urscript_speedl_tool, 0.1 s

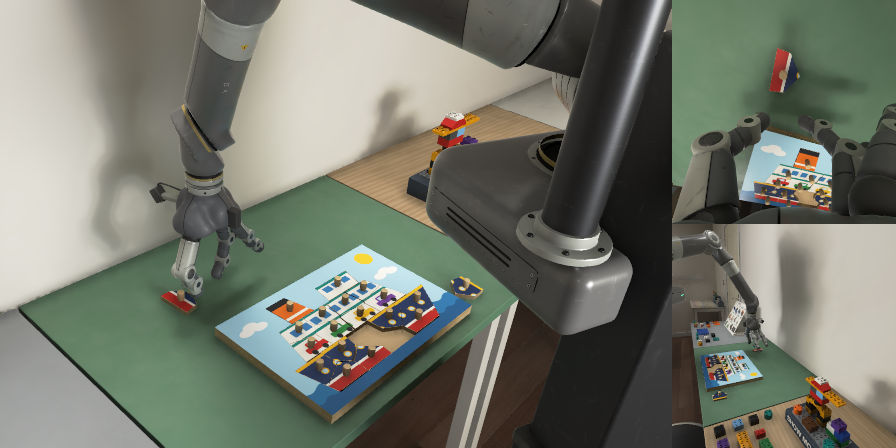R -164 702 947, 1 100 0, 44 0 90, 38, tips 0 -31 176, 30 125 157, 0 30 178, -30 119 162. Base. Camera 782, 4 52 85, 100 -9 0

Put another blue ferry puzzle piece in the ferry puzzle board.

speedl(in_tool([0.135, -0.026, 0.037, 0.01, 0.01, 0.52]), a=5)
rq_move(192)
set_thumb([0.000, 0.000, 0.000])
set_index([0.000, 0.000, 0.000])
set_middle([0.000, 0.000, 0.000])
set_ring([0.000, 0.000, 0.000])
set_base([0.000, 0.000, 0.00])
